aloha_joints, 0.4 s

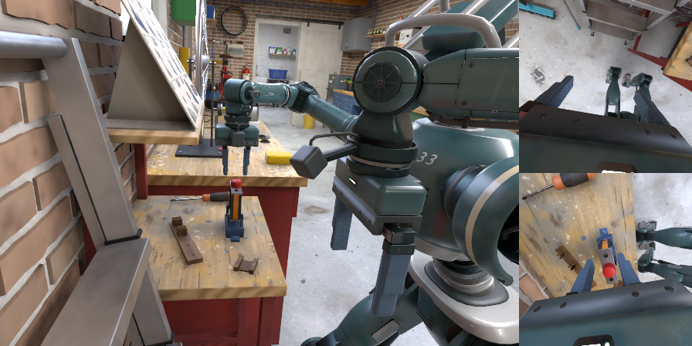R joints 121 57 -108 107 -72 94 -43, 425 -274 164, 0 -1 -100, -100 -1 0, 42. L joints -11 126 35 123 -50 86 -133, 320 266 227, 0 0 -100, 0 -100 0, 110. Torso joints 302. Base. Camera 493 573 444, -15 -94 -32, -99 13 6
[-0.194, 2.196, 0.611, 2.150, -0.870, 1.506, -2.328, 1.00, 2.112, 1.000, -1.880, 1.866, -1.259, 1.646, -0.747, 0.38, 0.302, 0.000, 0.000, 0.000]

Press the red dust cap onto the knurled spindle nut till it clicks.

[-0.195, 2.196, 0.612, 2.150, -0.870, 1.506, -2.328, 1.00, 2.080, 1.017, -1.888, 1.886, -1.283, 1.607, -0.737, 0.38, 0.302, 0.000, 0.000, 0.000]
